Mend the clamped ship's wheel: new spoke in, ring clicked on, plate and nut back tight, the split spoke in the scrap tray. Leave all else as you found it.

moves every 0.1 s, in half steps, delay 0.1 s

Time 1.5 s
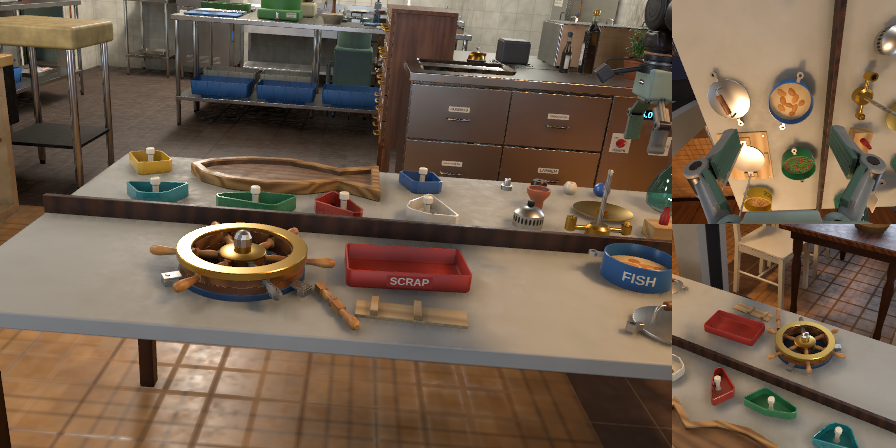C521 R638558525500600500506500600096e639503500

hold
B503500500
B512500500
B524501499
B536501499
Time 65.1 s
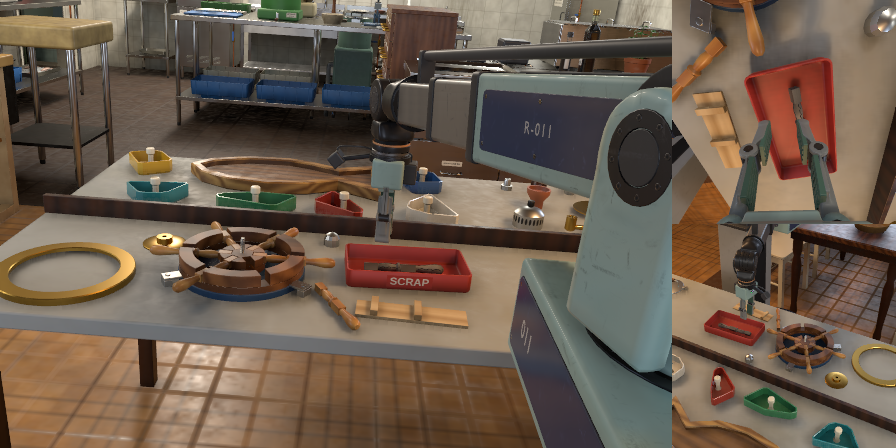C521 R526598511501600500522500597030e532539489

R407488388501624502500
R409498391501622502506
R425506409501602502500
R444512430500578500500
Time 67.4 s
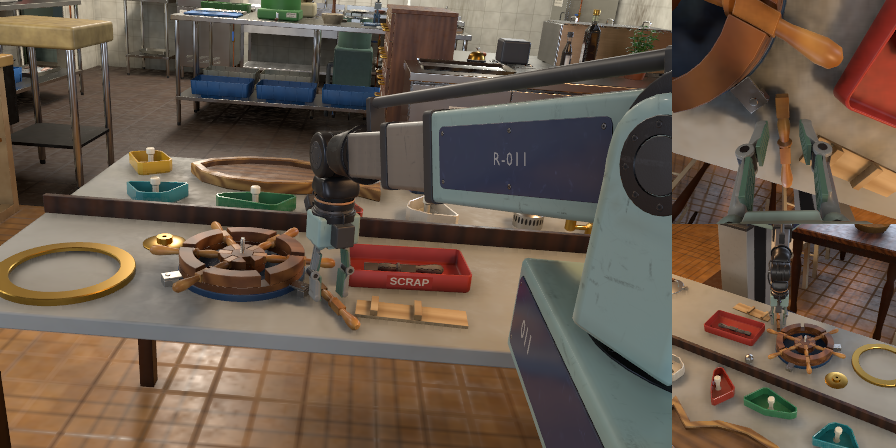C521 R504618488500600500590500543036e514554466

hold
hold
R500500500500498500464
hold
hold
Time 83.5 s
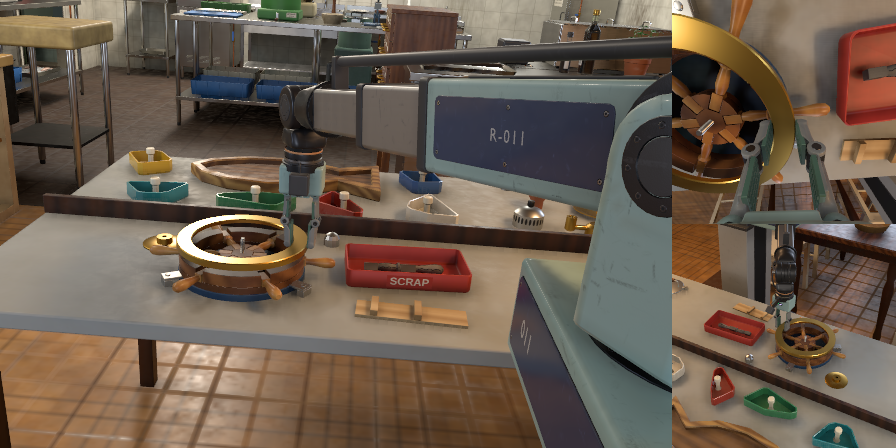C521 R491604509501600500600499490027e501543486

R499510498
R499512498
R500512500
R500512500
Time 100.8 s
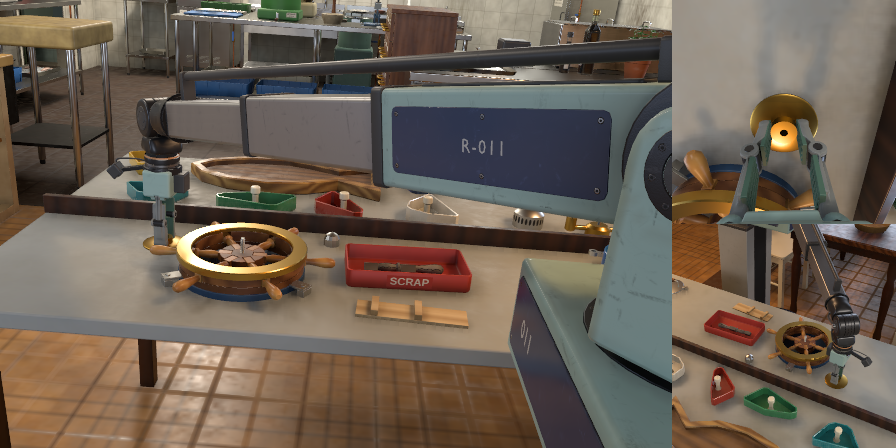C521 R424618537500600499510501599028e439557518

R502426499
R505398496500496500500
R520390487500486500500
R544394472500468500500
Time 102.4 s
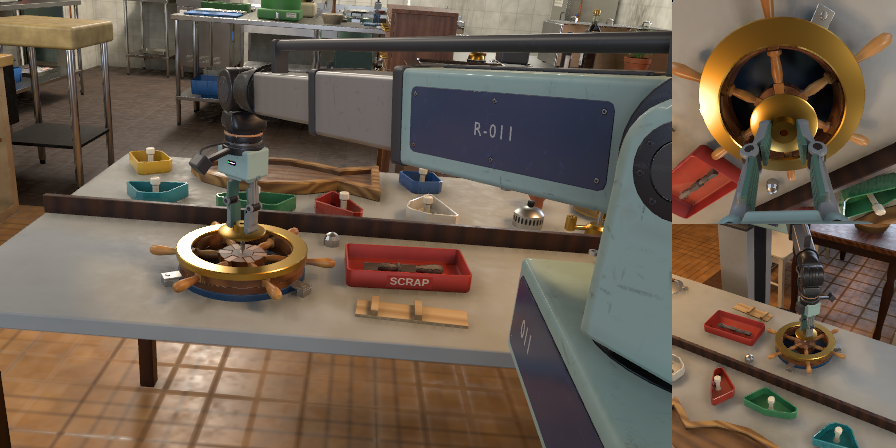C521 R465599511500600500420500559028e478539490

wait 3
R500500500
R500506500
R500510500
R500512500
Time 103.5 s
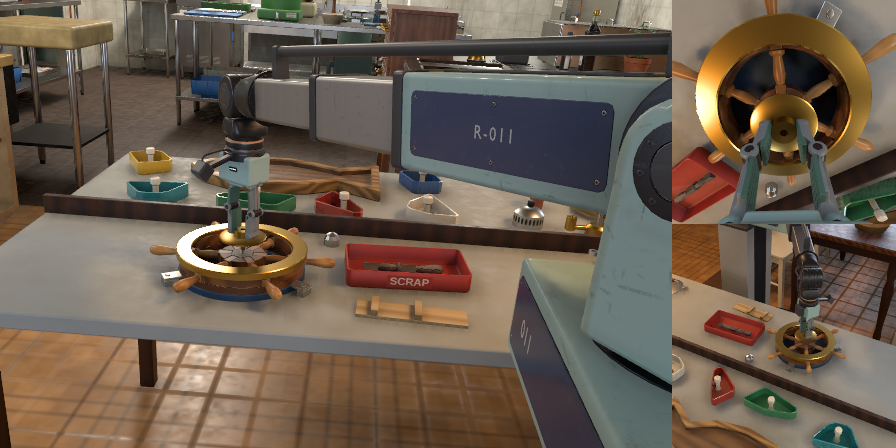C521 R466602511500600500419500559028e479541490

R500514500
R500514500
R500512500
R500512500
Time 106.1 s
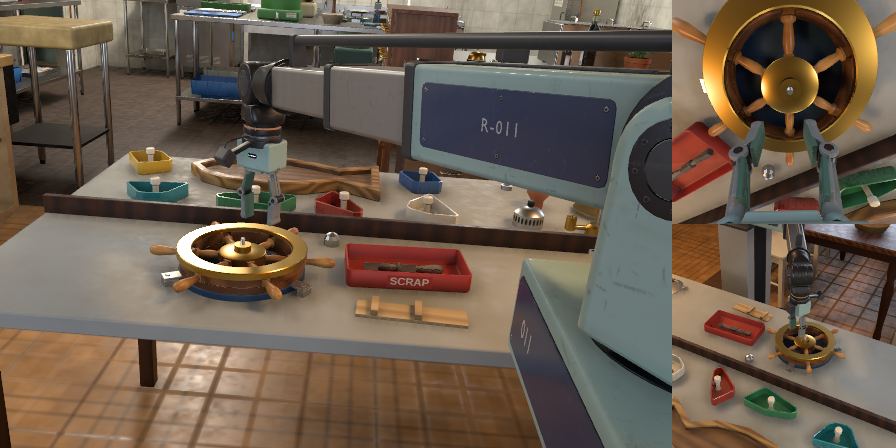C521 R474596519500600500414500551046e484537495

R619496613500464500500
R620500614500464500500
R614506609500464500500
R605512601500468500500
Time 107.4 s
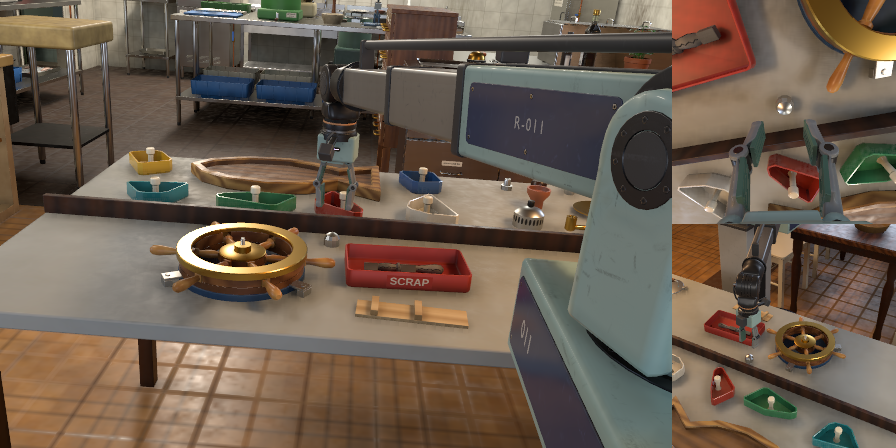C521 R506600549501600500402501520046e512540525

R498558501
R498588501
R498598501
R500588500
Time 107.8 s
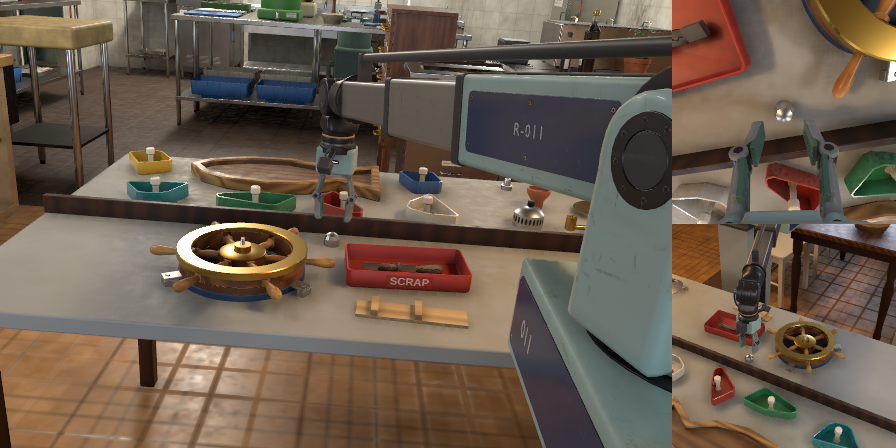C521 R505608549501600500402501520046e512545526

R500570500
R500544500
hold
hold
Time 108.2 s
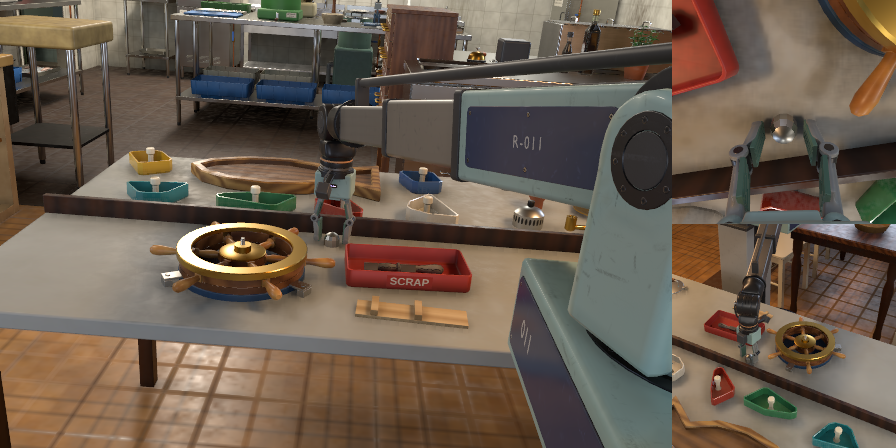C521 R505618549501600500402501520046e512556526

hold
hold
R500500500498500501469
hold
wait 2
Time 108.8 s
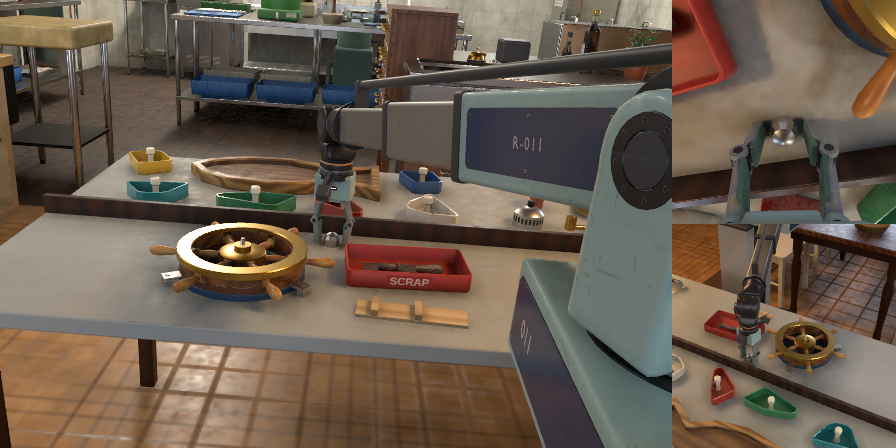C521 R505619549500600500402500520045e512557526

hold
hold
R500496500
R500476500
R500448500
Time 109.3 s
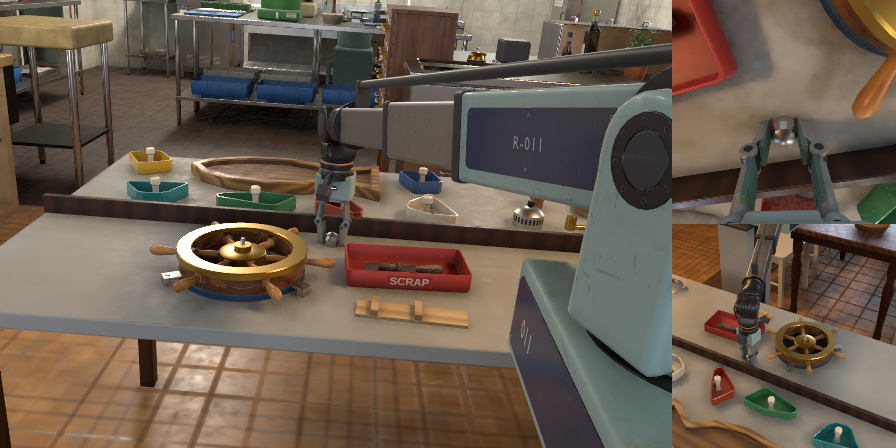C521 R505619549500600499402500520030e512557526

R499418498
R496398495500498500500
R482392483500494500500
R465400464500488500500
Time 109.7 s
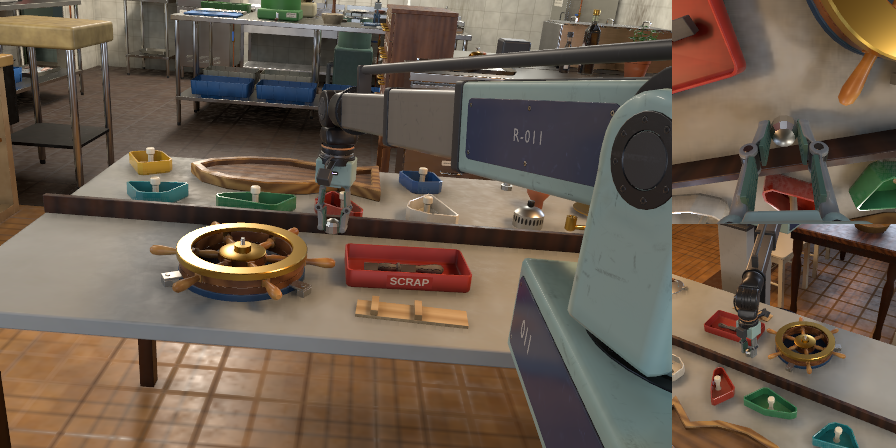C521 R505609549500600499402500520030e512548526

R438422439500480500500
R414448417500474500500
R396470401501468502500
R386486391501464502500
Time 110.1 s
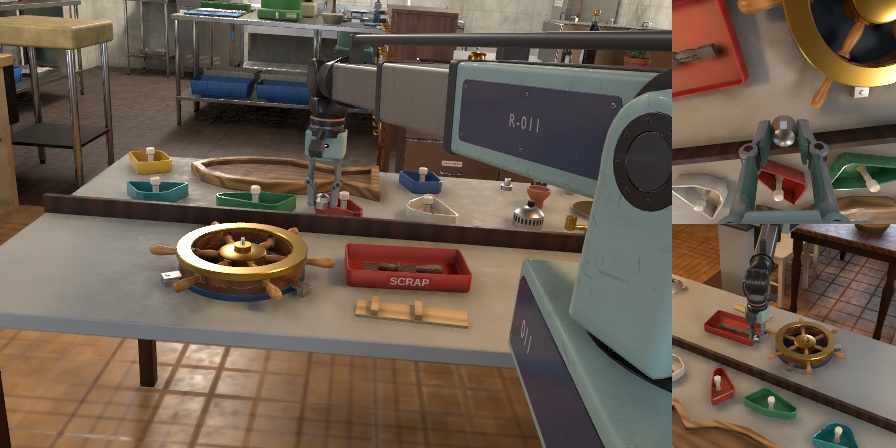C521 R498596542500600500401500512030e506537519

R384494385501462502500
R384498385500462500500
R389508391500466500500
R399516401498468501500
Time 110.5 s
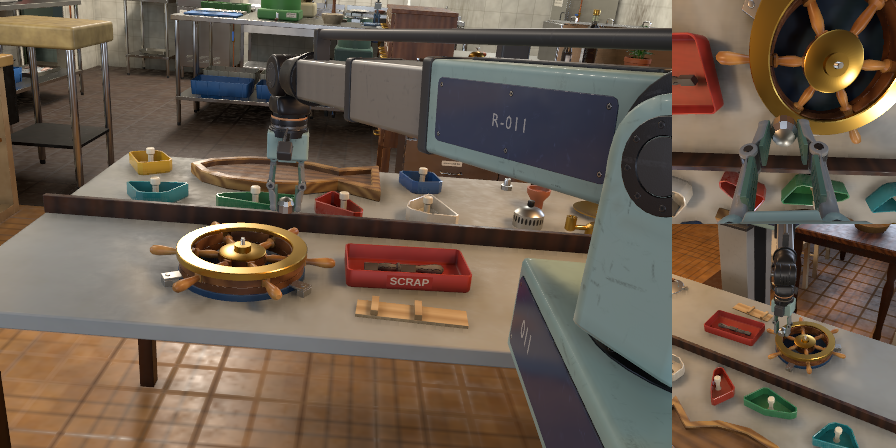C521 R481594525500600500400500493030e491535503

R423528426498476501500
R448534449498484501500
R471528472
R487516487500496500500
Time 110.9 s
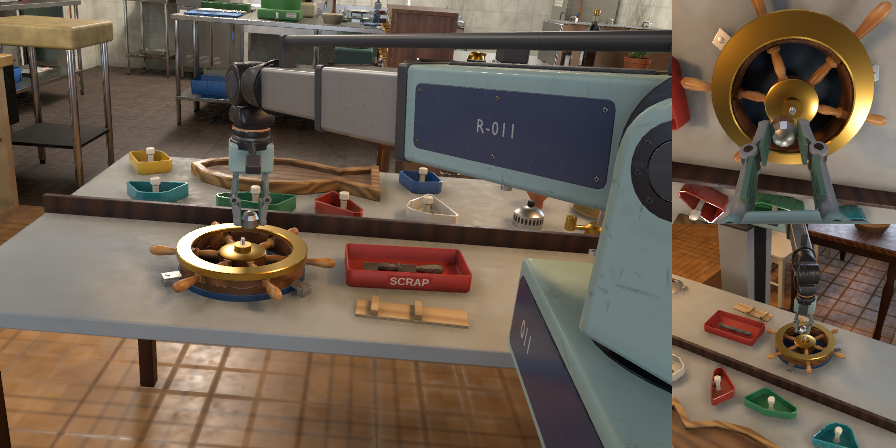C521 R467598513500600500402500479030e480538491

hold
hold
hold
R500500500
R500504500
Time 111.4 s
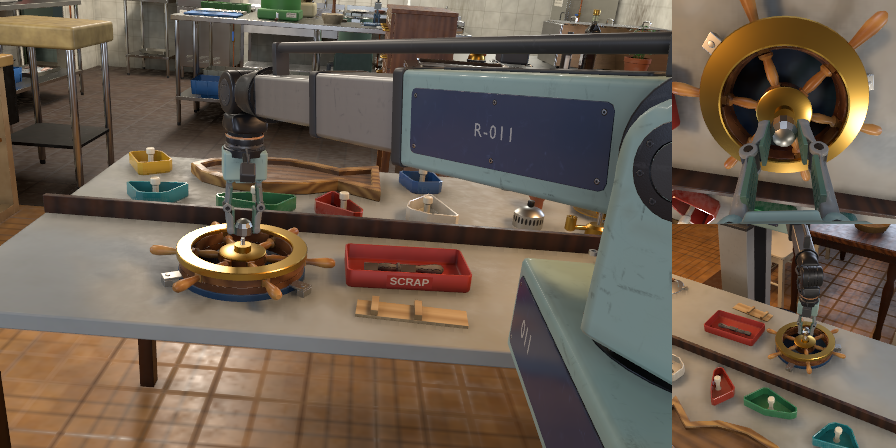C521 R466600511500600500403500477030e479540490

R497508500
R497512500
R497514500
R500514500
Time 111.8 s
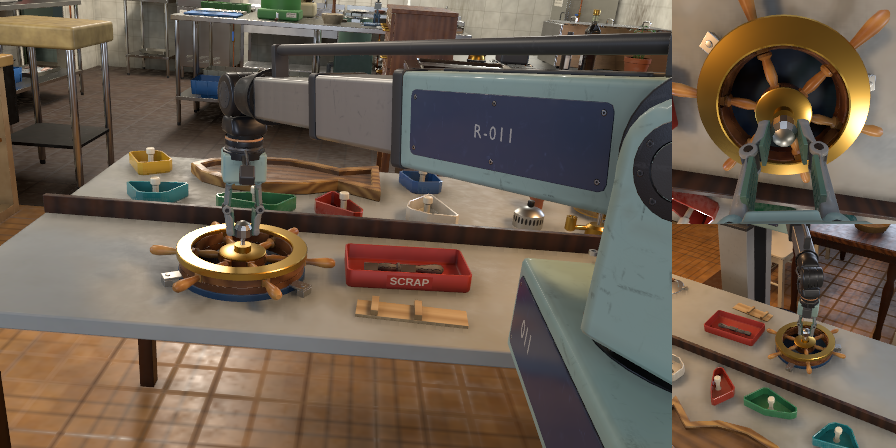C521 R465601511500600500403500477030e478541490

R500514500
R500514500
R500514500
hold
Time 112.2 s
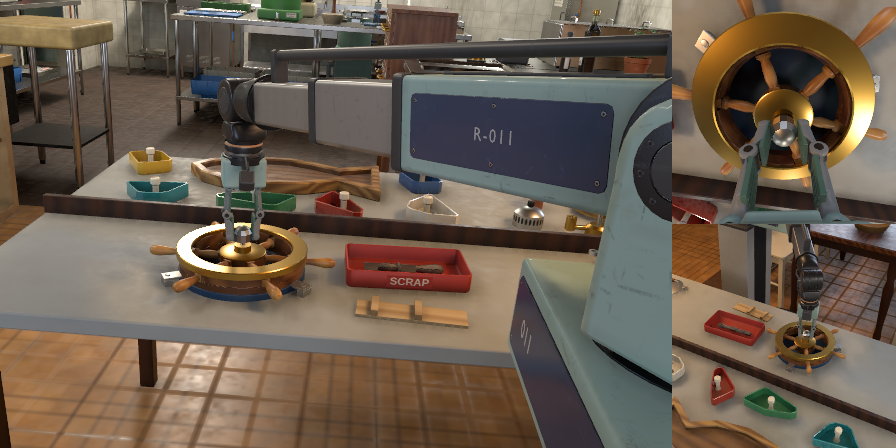C521 R465603511500600500403500477030e478543490

hold
hold
R500504500500544500500
R500504500500590500500
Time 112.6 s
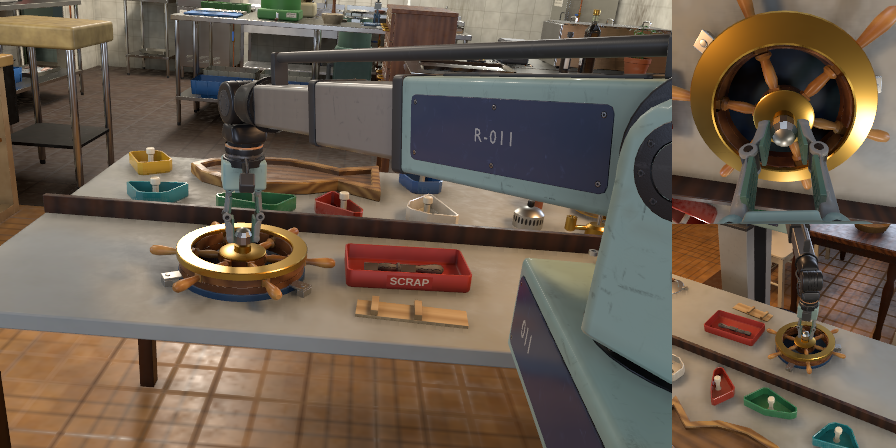C521 R466604511500600500403500477030e478544490

R500504500500630500500
R500504500500646500500
R498504501500654500500
R498504501500656500500
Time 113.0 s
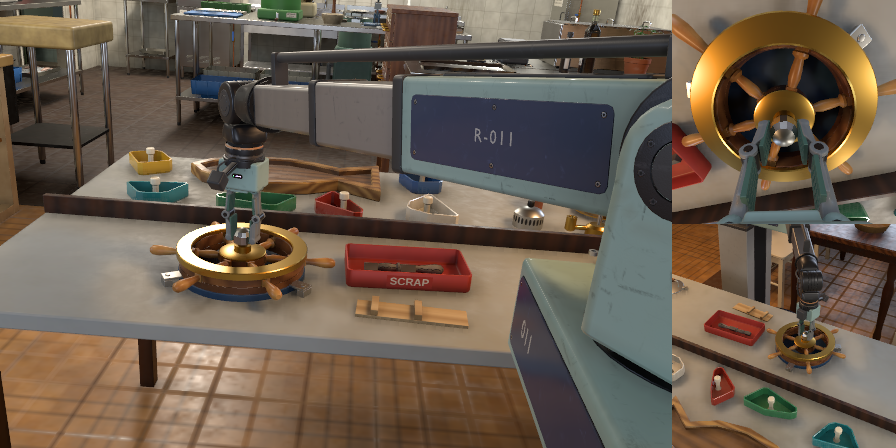C521 R466604511500600500407500537030e478544490

R498504501500656500500
R498504501500656500500
R498504501500656500500
R498504501500658500500
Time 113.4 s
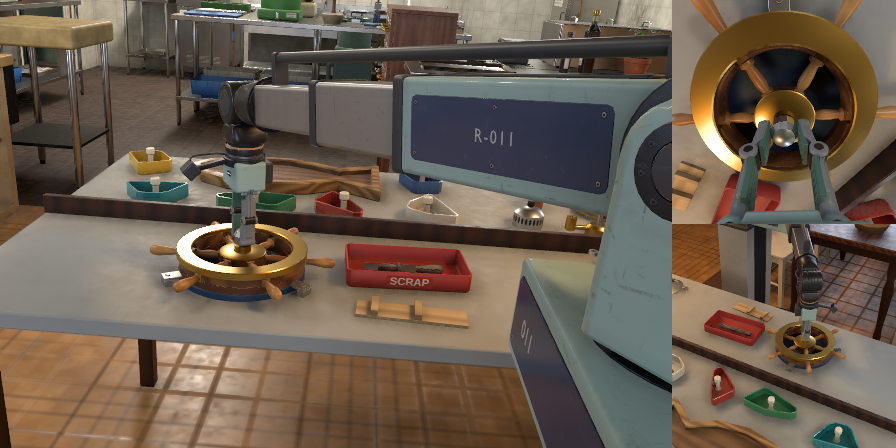C521 R466604511500600500462500593030e478544490

R498504501500658500500
R498504501500658500500
R498504501500658500500
R498504501500656500500
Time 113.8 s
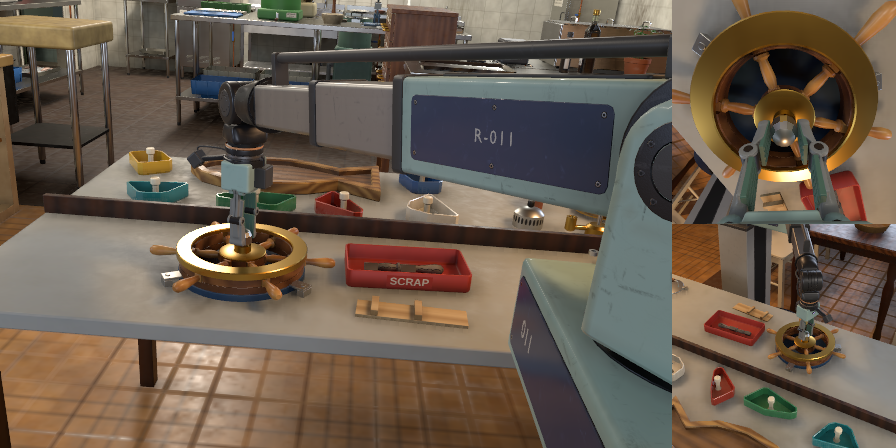C521 R466604511500600500541500591030e479544490

R498504501500656500500
R498504501500656500500
R498504501500658500500
R498504501500658500500
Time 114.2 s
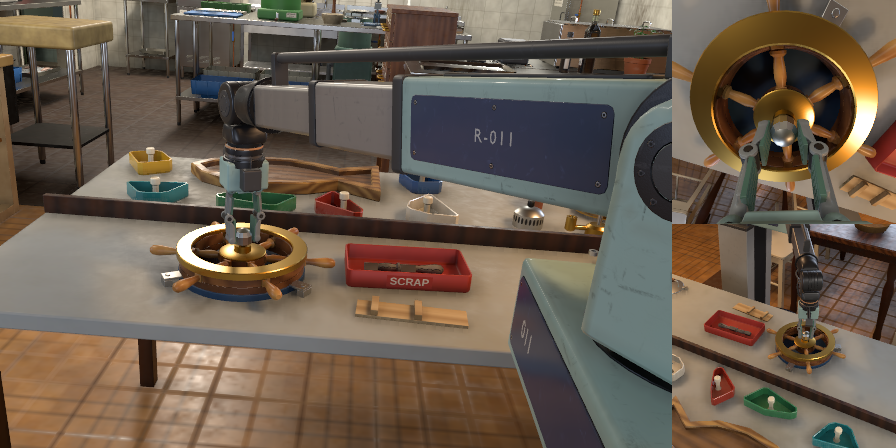C521 R466604511500600500594500533030e478544490

R498504501500658500500
R498504501498658501500
R498504501498656501500
R498504501500656500500
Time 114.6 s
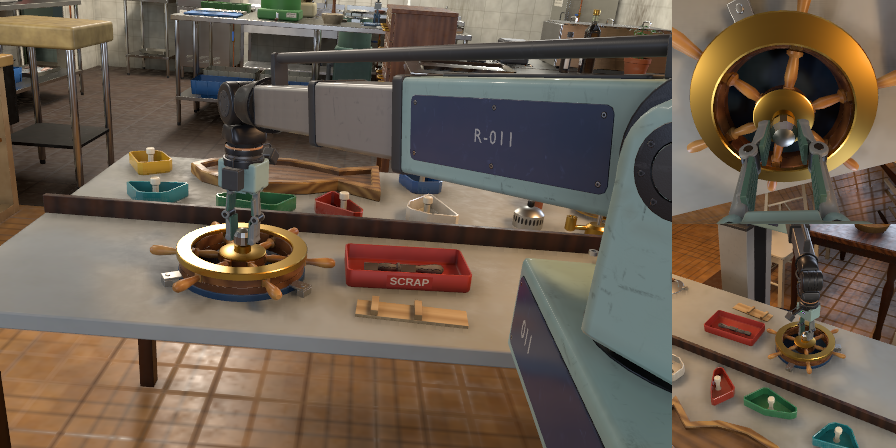C521 R466604511500600500589500455030e478544490

R498504501500656500500
R498504501500658500500
R498504501500658500500
R498504501500658500500
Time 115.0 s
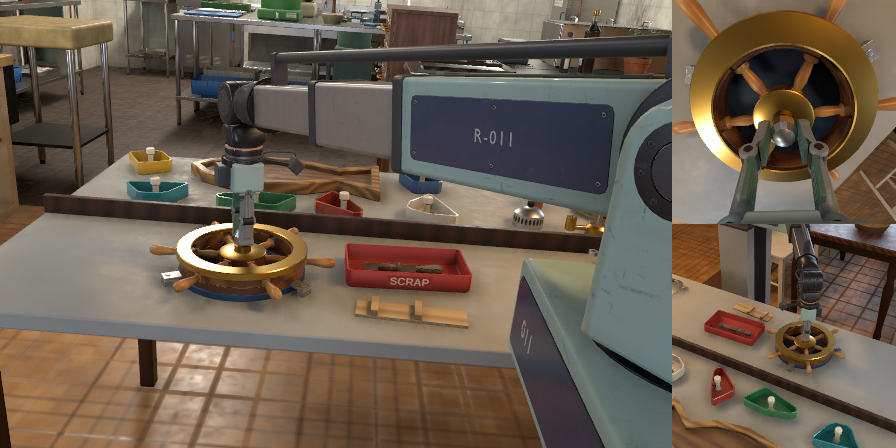C521 R466604511500600500529500404030e478544490

R500504500500658500500
R500504500500650500500
R500504500500612500500
R500504500500568500500
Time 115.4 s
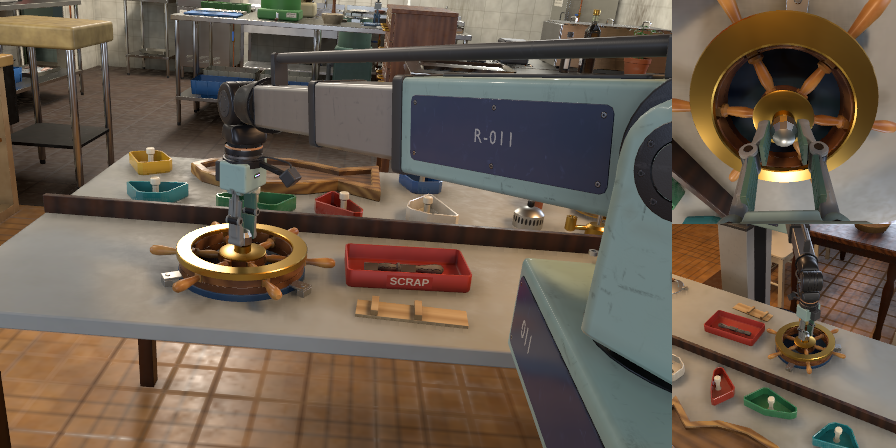C521 R466604511500600500452500412030e478544490

hold
hold
hold
hold
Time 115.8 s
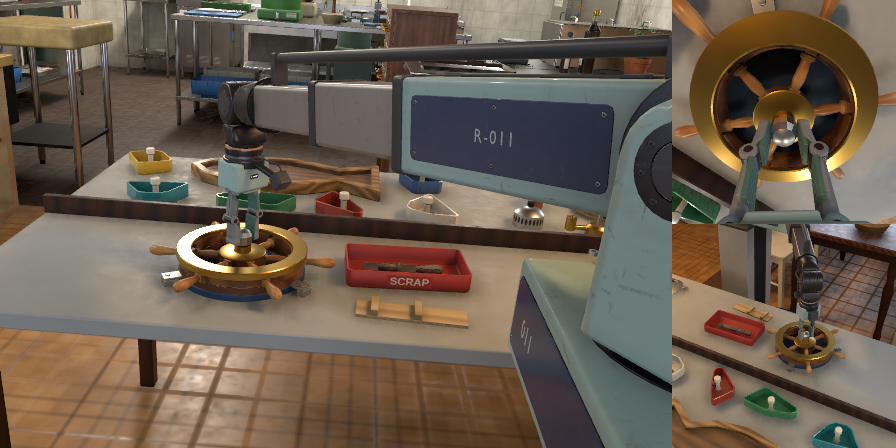C521 R466604511500600500435500424030e478544490

R500500500500500500500
hold
hold
hold
R500500500500500500511
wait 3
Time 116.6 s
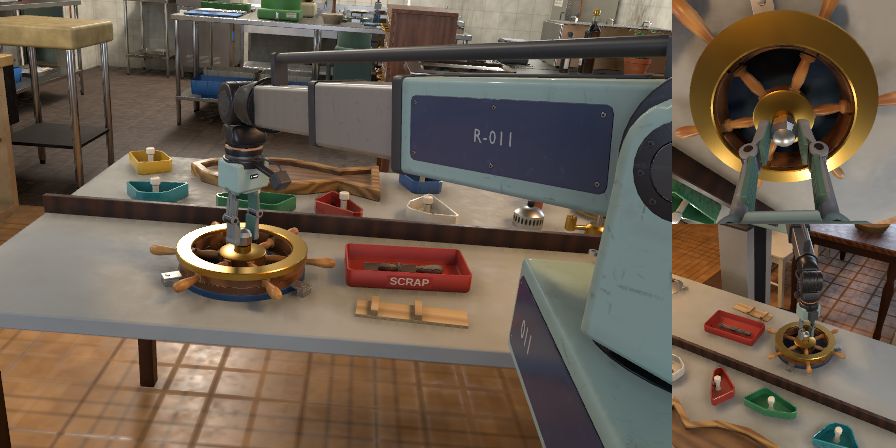C521 R466604511500600500435500424032e478544490

R500500500500496500500
R500502500500466500500
R500502500500424500500
R500504500500384500500
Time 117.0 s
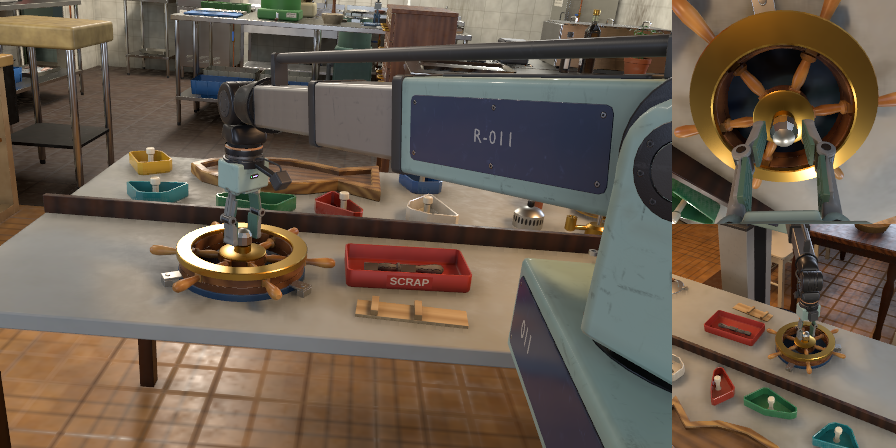C521 R466604511500600500438500422041e478544490

R500502500500362500500
R500502500500354500500
R500500500500350500500
R500500500500348500500
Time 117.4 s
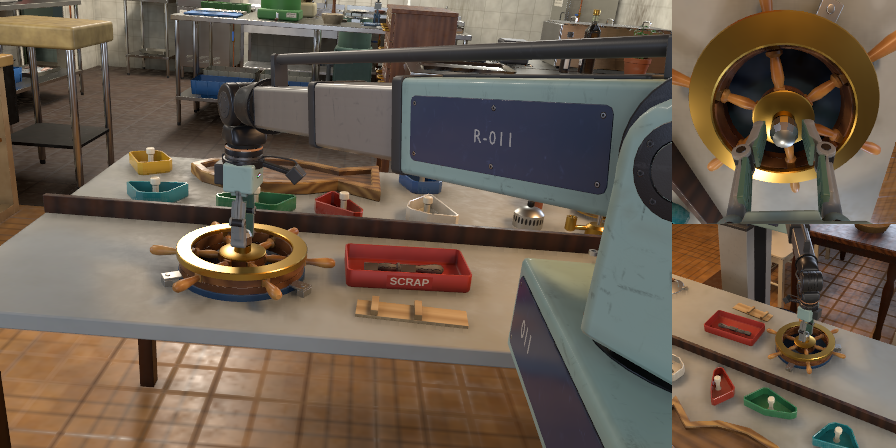C521 R466605511500600500496500400041e478544490

R500500500500348500500
R500500500500348500500
R500500500500348500500
R500498500500348500500
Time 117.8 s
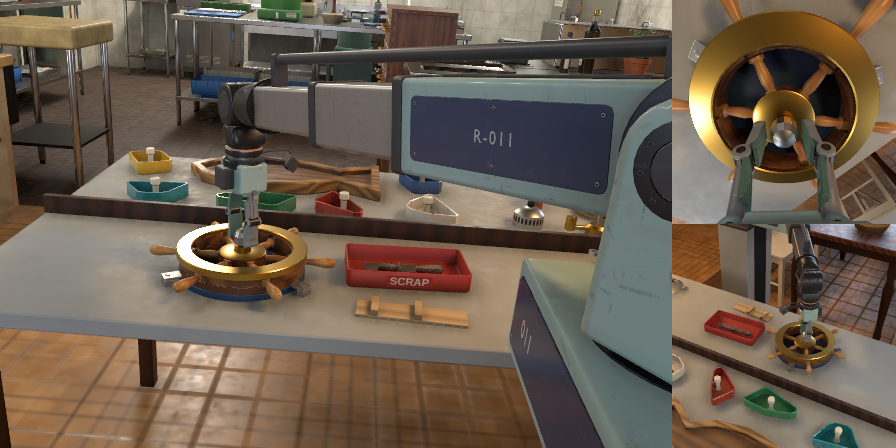C521 R466605511500600500568500426041e478544490

R500498500500350500500
R500498500500350500500
R500500500500350500500
R500500500500348500500
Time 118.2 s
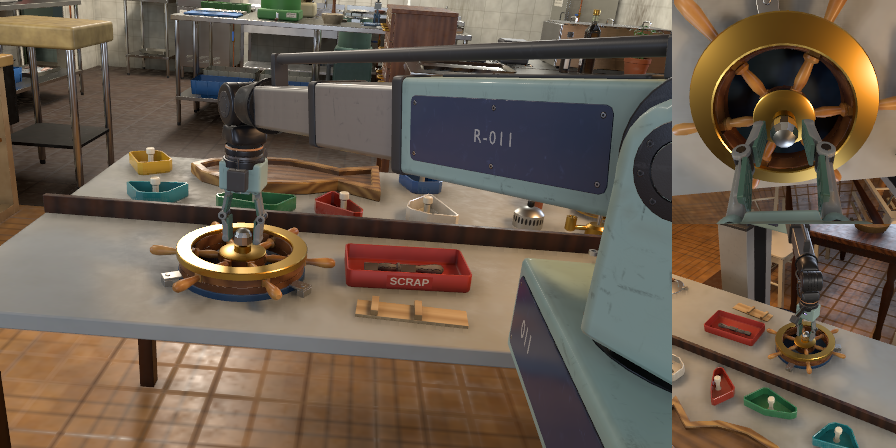C521 R466605511500600500600500496041e478544490

R500500500500348500500
R500500500500348500500
R500500500500348500500
R500500500500348500500
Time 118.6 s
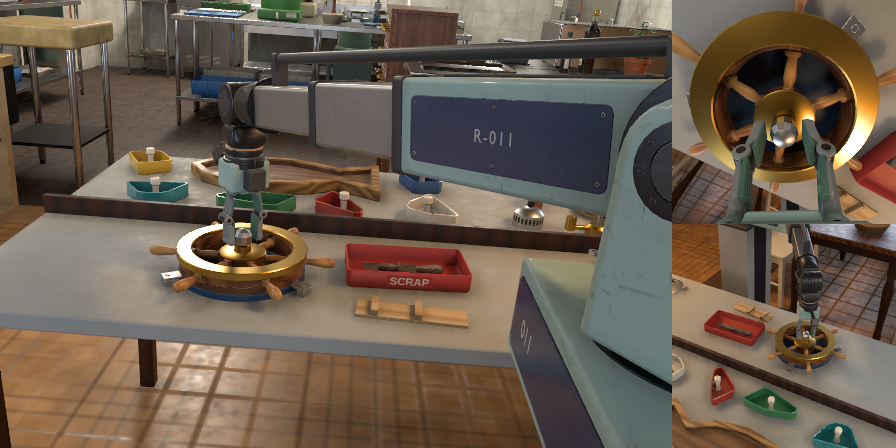C521 R466605511500600500573500568041e479544490

R500500500500348500500
R500500500500348500500
R500500500500348500500
R500500500500348500500
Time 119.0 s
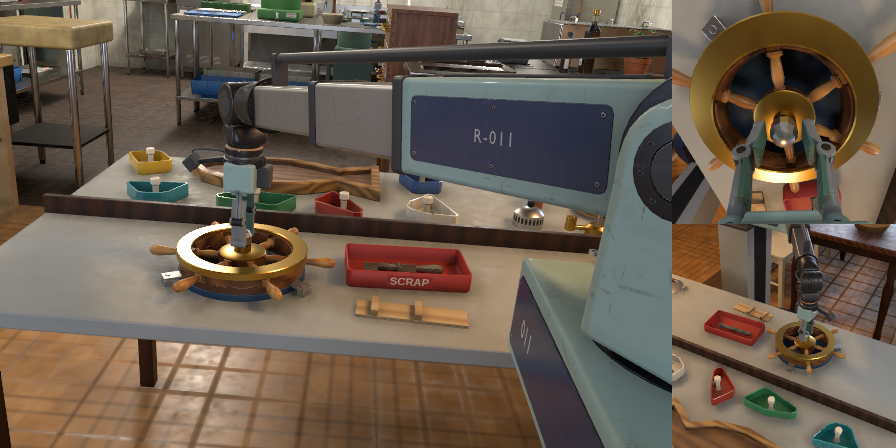C521 R466605511500600500504500600041e478544490

R500500500500348500500
R500500500501348502500
R500500500501352502500
R500498500501374502500
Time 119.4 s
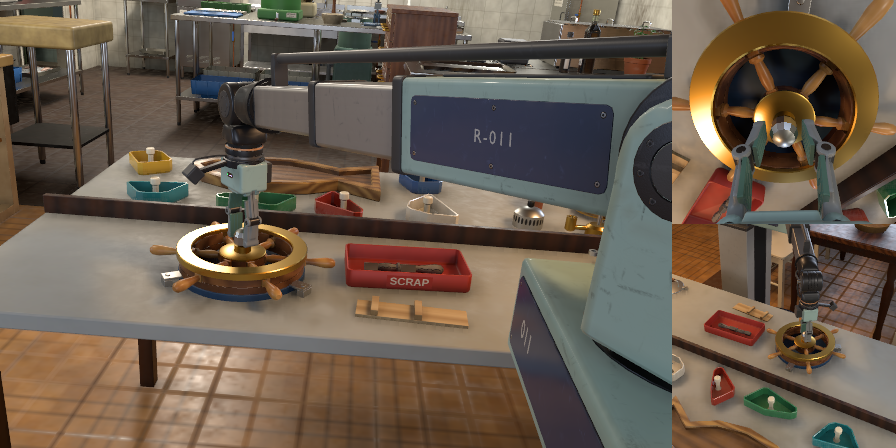C521 R466605511500600500432500573041e478544490

R500498500500404500500
R500500500500440500500
R500500500
hold
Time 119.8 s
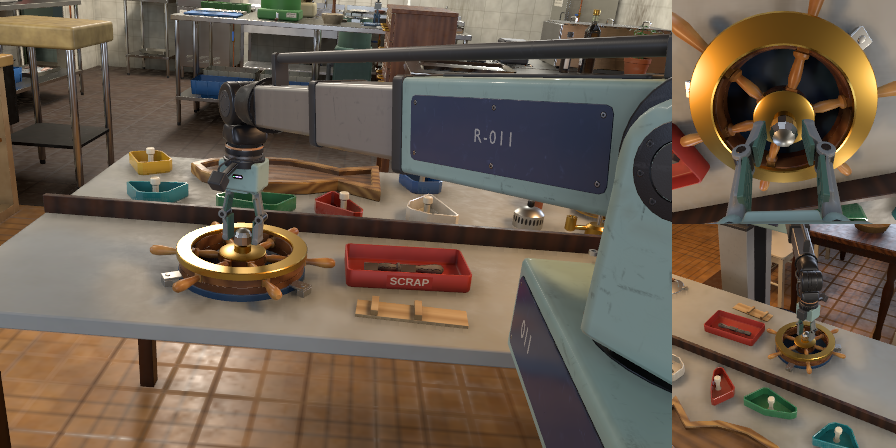C521 R466604511500600500403500524041e479544490

R500500500500496500474
hold
hold
hold
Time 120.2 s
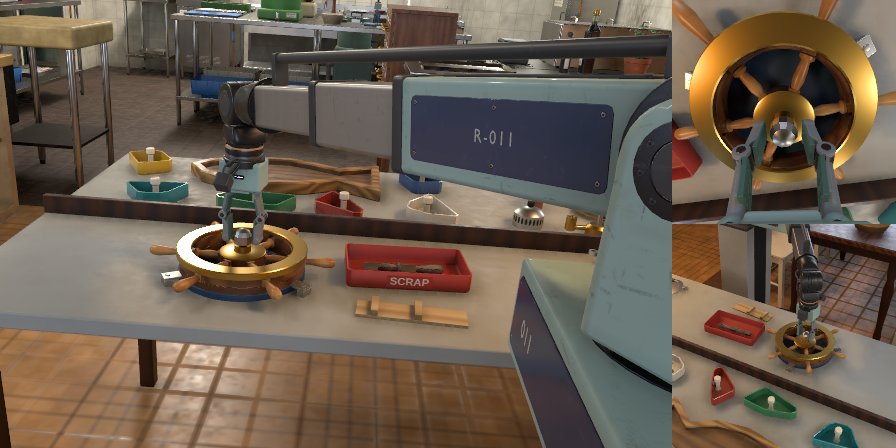C521 R466604511500600500402500518041e479544490

hold
hold
R500500500500504500500
R500500500500536500500
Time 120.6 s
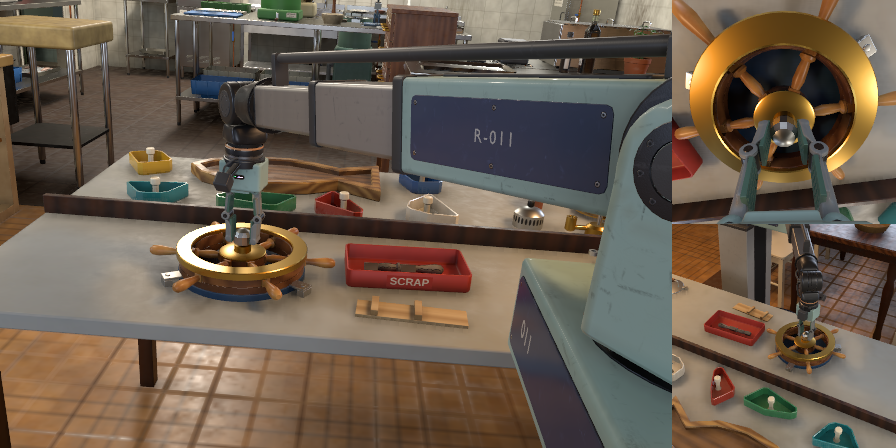C521 R466604511500600500402500518030e479544490

R500500500500580500500
R500500500500620500500
R500500500500642500500
R500500500500650500500
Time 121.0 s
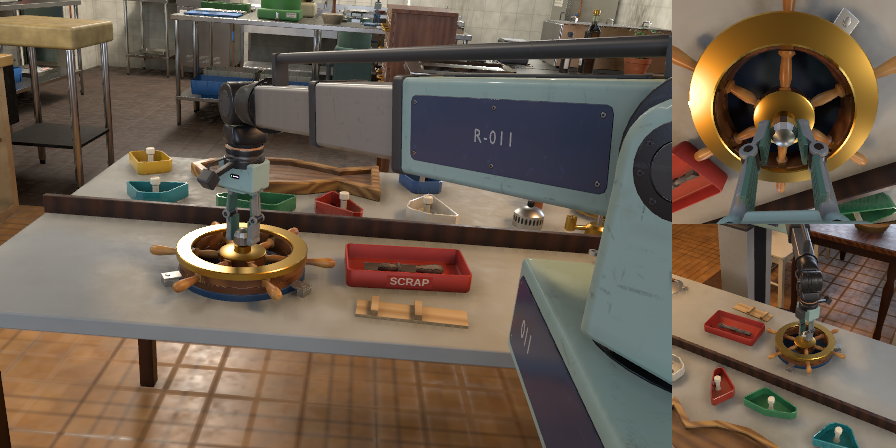C521 R466604511500600500416500554030e479544490

R500500500500654500500
R500500500500654500500
R500500500500654500500
R500500500500654500500
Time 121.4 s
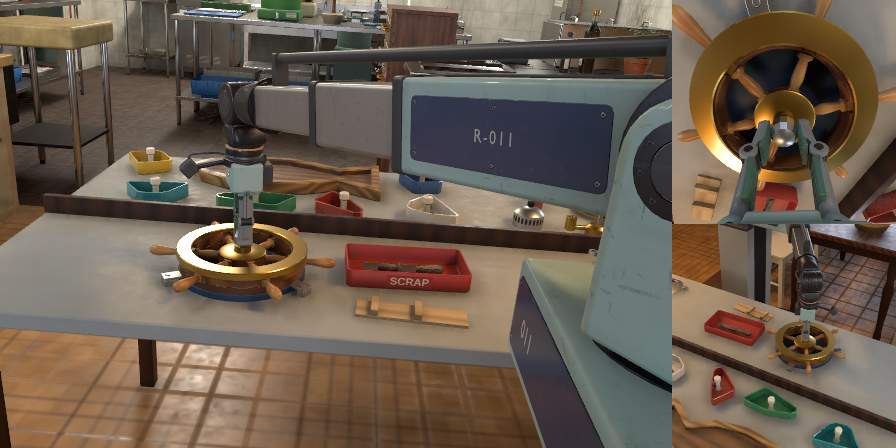C521 R466604511500600500480500598030e479544490

R500500500500656500500
R500500500498656501500
R500500500498656501500
R500500500498656501500
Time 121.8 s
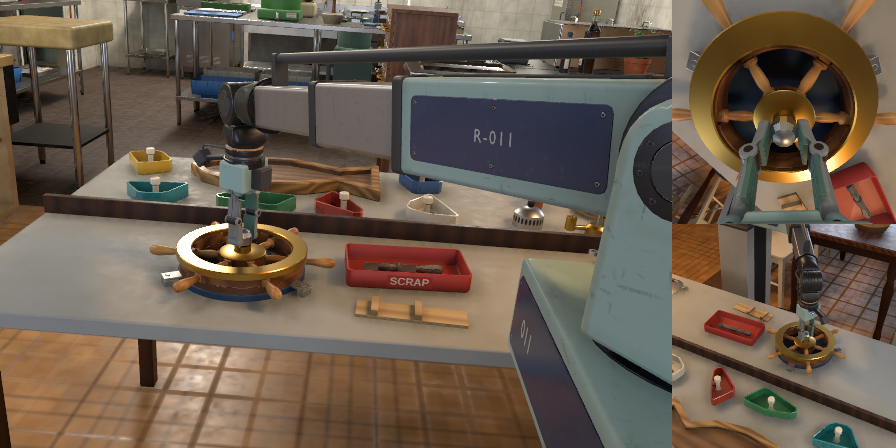C521 R466605511500600500557500582030e479544489

R500500500498656501500
R500500500498656501500
R500500500498654501500
R500500500498654501500
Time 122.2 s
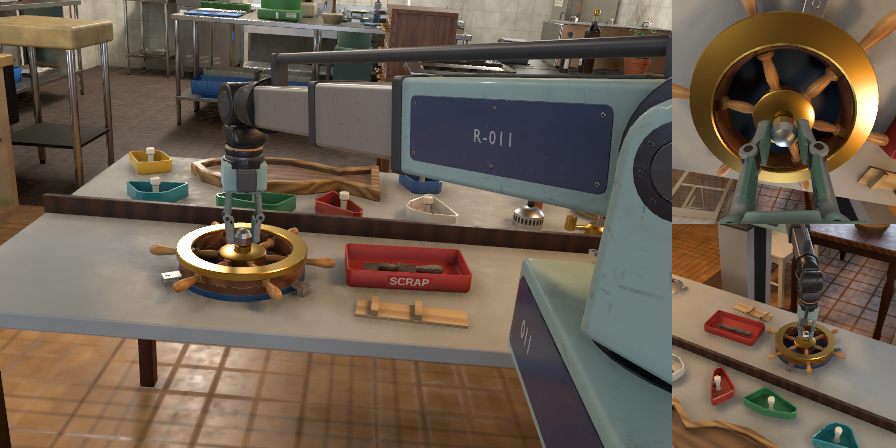C521 R466605511500600500599500516030e478544489

R500500500498654501500
R500500500498656501500
R500500500500656500500
R500500500500656500500
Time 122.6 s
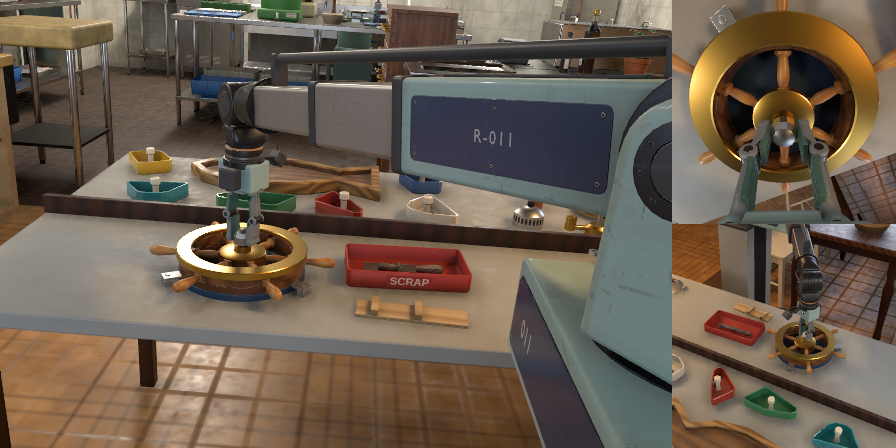C521 R466605511500600500580500440030e478544490

R500500500500656500500
R500500500500656500500
R500500500500656500500
R500500500500654500500
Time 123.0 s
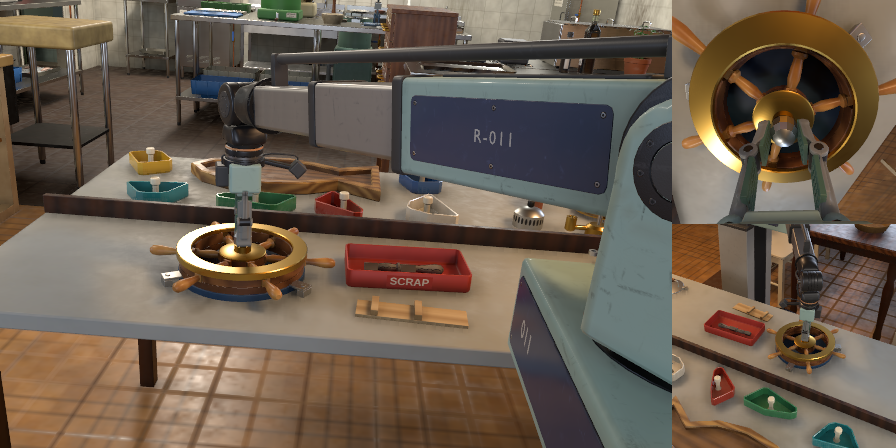C521 R466605511500600500512500401030e478544490

R500500500500652500500
R500500500500618500500
R500500500500576500500
hold
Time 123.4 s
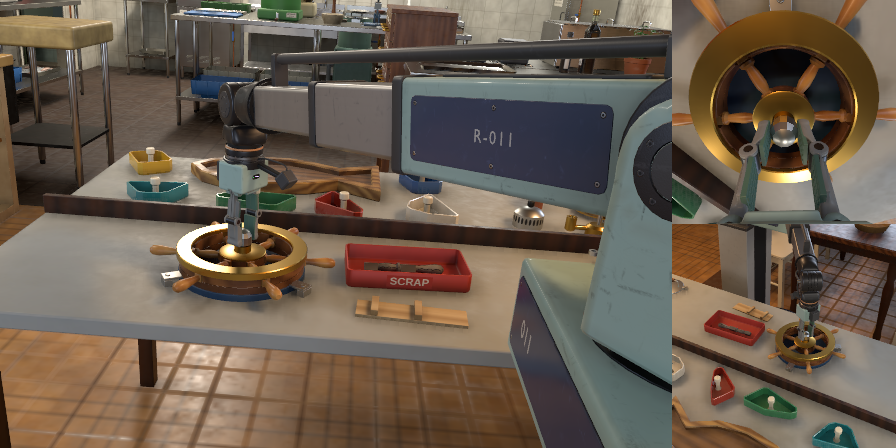C521 R466605511500600500443500418030e478544490

hold
hold
hold
R500500500500500500511
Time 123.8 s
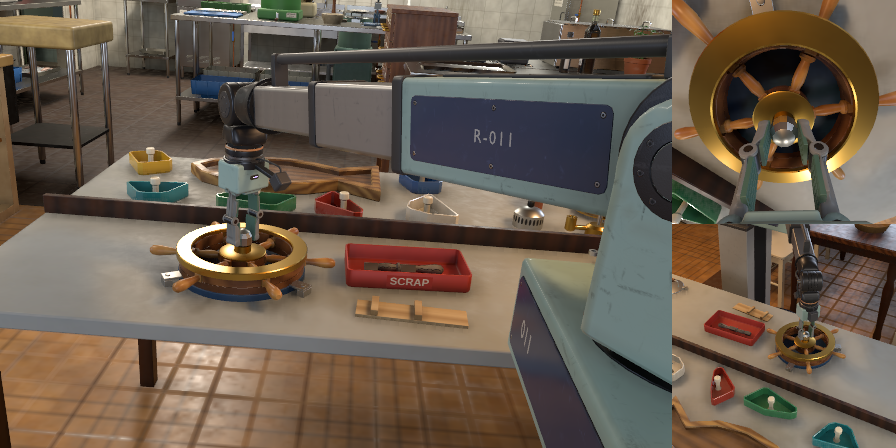C521 R466605511500600500435500424030e478544490

hold
hold
hold
R500500500500498500500
R500500500500464500500
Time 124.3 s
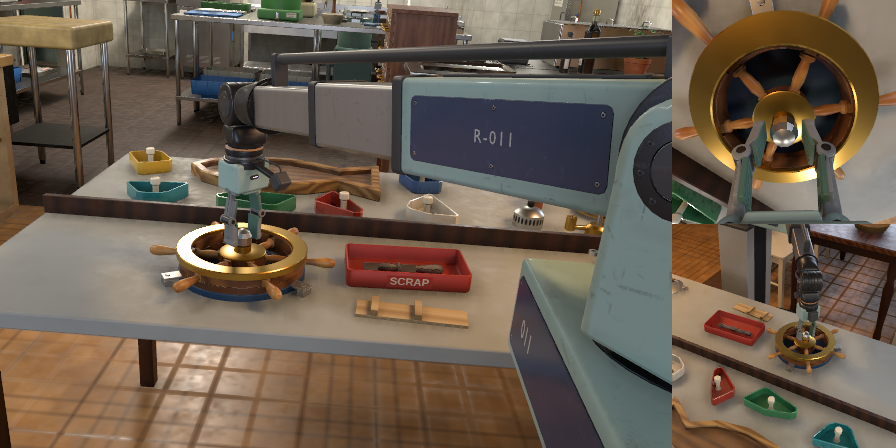C521 R466605511500600500435500424041e478544490

R500500500500422500500
R500500500500384500500
R500500500500362500500
R500500500500354500500
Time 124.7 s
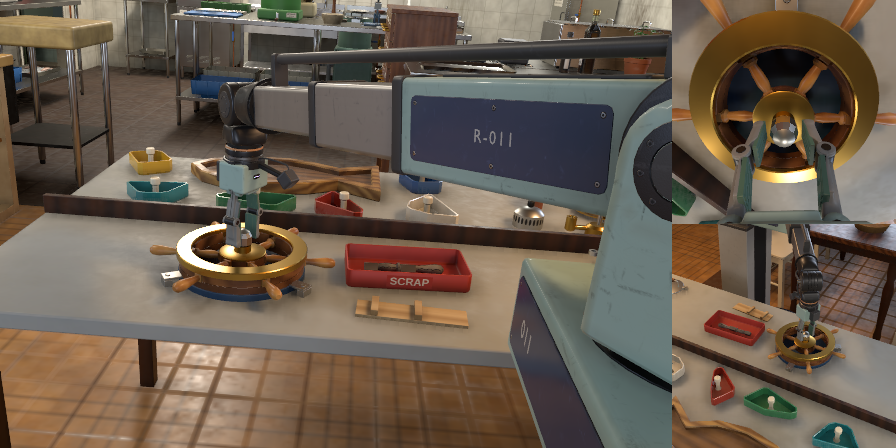C521 R466605511500600500460500409041e478544490

R500500500500350500500
R500500500500348500500
R500500500500348500500
R500500500500348500500
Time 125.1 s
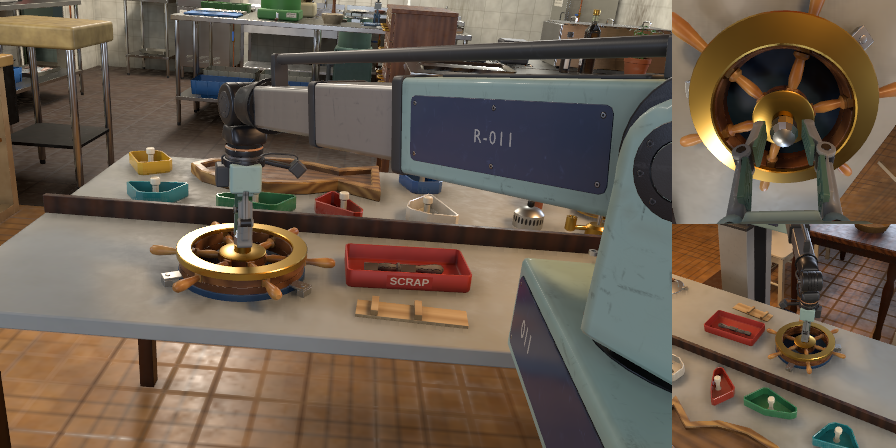C521 R466605511500600500534500406041e478544490

R500500500500348500500
R500500500500348500500
R500500500500348500500
R500500500500348500500
